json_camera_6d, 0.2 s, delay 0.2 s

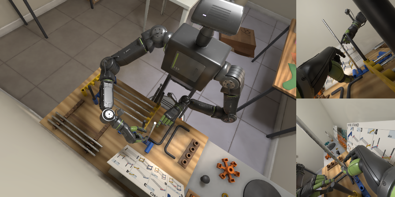R -15 192 819, 83 9 55, 19 89 -43, 6, tips 15 32 124, 15 62 125, 7 44 68, -10 42 61, -22 38 57. L 74 161 961, -59 76 26, 36 -5 93, 50, tips 15 -3 124, 15 -91 125, 7 -44 74, -10 -41 66, -21 -39 59. Base. Camera 1037, 11 -45 -89
{"right": {"position": [-0.015, 0.192, 0.819], "rotation": [0.521, -0.457, -0.721, 0.188, 0.885, -0.425], "gripper": 0.006, "thumb": [0.015, 0.032, 0.124], "index": [0.015, 0.062, 0.125], "middle": [0.007, 0.044, 0.068], "ring": [-0.010, 0.042, 0.061], "little": [-0.022, 0.038, 0.057]}, "left": {"position": [0.074, 0.161, 0.961], "rotation": [-0.721, -0.649, 0.243, 0.356, -0.047, 0.933], "gripper": 0.050, "thumb": [0.015, -0.003, 0.124], "index": [0.015, -0.091, 0.125], "middle": [0.007, -0.044, 0.074], "ring": [-0.010, -0.041, 0.066], "little": [-0.021, -0.039, 0.059]}, "base": [0.000, 0.000, 0.000]}

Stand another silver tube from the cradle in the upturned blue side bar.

{"right": {"position": [-0.085, 0.191, 0.835], "rotation": [0.711, -0.315, -0.629, 0.072, 0.922, -0.380], "gripper": 0.007, "thumb": [0.015, 0.032, 0.124], "index": [0.015, 0.062, 0.125], "middle": [0.006, 0.043, 0.074], "ring": [-0.010, 0.040, 0.065], "little": [-0.021, 0.039, 0.059]}, "left": {"position": [0.074, 0.161, 0.961], "rotation": [-0.721, -0.649, 0.244, 0.357, -0.046, 0.933], "gripper": 0.049, "thumb": [0.016, -0.003, 0.124], "index": [0.016, -0.091, 0.125], "middle": [0.007, -0.044, 0.073], "ring": [-0.010, -0.041, 0.065], "little": [-0.021, -0.039, 0.060]}, "base": [0.000, 0.000, 0.000]}
